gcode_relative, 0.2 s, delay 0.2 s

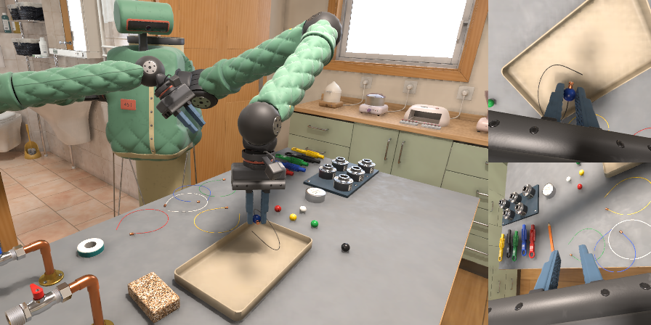R 468 290 209, 5 67 -74, 82 -45 -35, 30. L 799 479 93, 9 2 -100, 13 -99 -1, 19. Camera 1426 464 459, -94 -3 -35, -4 100 4

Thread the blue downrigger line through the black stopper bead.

T1 G91 G1 X0.0 Y0.5 Z-0.1
T2 G91 G1 X4.8 Y-9.7 Z-22.8 A0.0 B0.0 C0.0 S0.2
